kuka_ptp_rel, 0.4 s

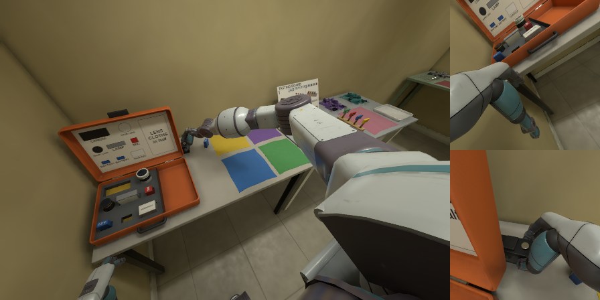R joints 86 41 -104 70 -108 15 -117, 875 -201 851, 7 52 -85, 99 -14 0, 44, tips 22 25 153, 30 89 155, 6 90 154. L joints -17 13 6 136 16 -69 -1, 368 258 803, 0 0 -100, -99 12 0, 119, tips 21 14 152, 30 -130 154, 6 -130 154. Torso joints 542. Base. Head -32 45. Camera 132 -42 1523, 60 -38 -71, -53 -85 0

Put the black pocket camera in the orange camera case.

R: PTP_REL {A1 0.39, A2 2.29, A3 -0.87, A4 -0.14, A5 8.35, A6 -1.18, A7 -8.73}
R: GRIP(29.8)
L: PTP_REL {A1 -0.03, A2 0.04, A3 0.07, A4 -0.04, A5 0.12, A6 0.06, A7 -0.02}
